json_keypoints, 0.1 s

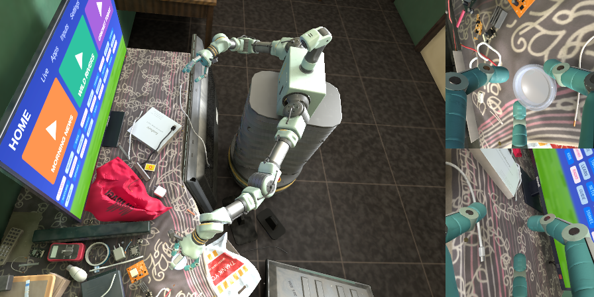R 574 -13 133, 55 80 -26, 79 -38 49, 64, tips 0 -51 147, 16 10 147, -44 25 147. L 443 885 67, 42 52 -75, 49 -82 -30, 53, tips 0 39 146, 20 -11 142, -36 -21 147. Camera 372 998 1180, -2 -50 -87, -98 -14 11
{"right": {"points": [508.9, -108.6, 163.9, 541.4, 2.8, 111.9, 607.5, -29.0, 153.2], "thumb": [0.0, -50.8, 146.6], "index": [16.3, 9.5, 146.5], "middle": [-43.8, 25.4, 146.8]}, "left": {"points": [393.0, 823.2, 156.8, 460.9, 855.1, 56.2, 425.1, 915.4, 78.0], "thumb": [0.0, 39.4, 146.1], "index": [20.2, -11.0, 142.4], "middle": [-36.1, -21.2, 146.8]}}

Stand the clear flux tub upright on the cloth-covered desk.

{"right": {"points": [508.8, -108.7, 163.9, 541.3, 2.8, 112.2, 607.2, -28.9, 153.3], "thumb": [0.0, -51.0, 146.6], "index": [16.2, 8.8, 146.7], "middle": [-43.7, 25.9, 146.7]}, "left": {"points": [393.0, 824.5, 134.2, 457.0, 863.3, 36.1, 428.7, 910.7, 53.4], "thumb": [0.0, 26.9, 143.2], "index": [19.8, -10.9, 142.1], "middle": [-23.5, -5.2, 142.4]}}
